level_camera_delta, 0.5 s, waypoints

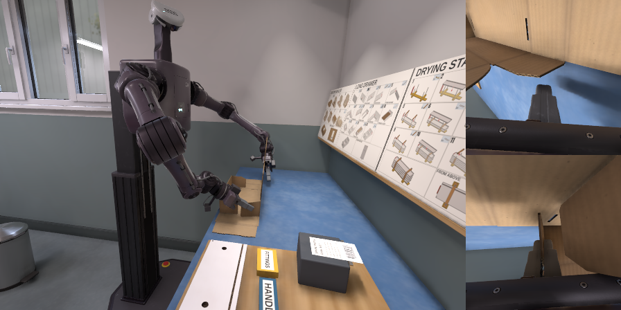R 78 391 795, 83 54 15, -17 -1 98, 2. L 211 394 1152, 1 69 -72, 24 70 68, 0. Base. Camera 437, 1 22 98, 100 -3 0

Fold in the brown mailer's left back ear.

R500506500499499499498 L412503471497500482500 B500500500
